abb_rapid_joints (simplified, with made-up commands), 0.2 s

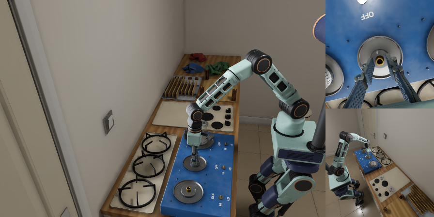R joints -29 36 1 93 0 51 30, 490 261 957, -1 0 -100, 0 100 0, 32. Torso joints 389. Base. Camera 339 1294 1886, 24 -82 -51, -97 -25 -5
MoveAbsJ [-28.9,36.3,0.7,93.3,-0.3,51.0,29.9], v10, fine, tool0;
g_MoveTo 31.8;
Set_torso [389.3];
Set_base [0.0,0.0,0.0];

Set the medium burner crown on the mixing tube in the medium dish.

MoveAbsJ [-28.4,34.3,0.4,93.4,-0.1,52.9,30.1], v40, fine, tool0;
g_MoveTo 71.9;
Set_base [0.0,-0.1,0.0];
